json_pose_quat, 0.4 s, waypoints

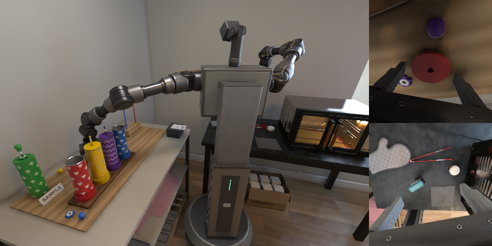R 564 -386 1185, 0 0 -100, 0 -100 0, 110. L -72 853 880, 16 18 -97, -74 67 0, 92. Base. Camera -940 254 1532, 90 2 -43, 2 -100 0
{"right": {"position": [0.564, -0.386, 1.185], "rotation": [0.000, 1.000, 0.000, 0.000], "gripper": 0.110}, "left": {"position": [-0.072, 0.853, 0.880], "rotation": [0.112, -0.403, 0.907, 0.051], "gripper": 0.092}, "base": [0.000, 0.000, 0.000]}

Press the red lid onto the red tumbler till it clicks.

{"left": {"position": [-0.072, 0.853, 0.876], "rotation": [0.110, -0.405, 0.906, 0.050]}}
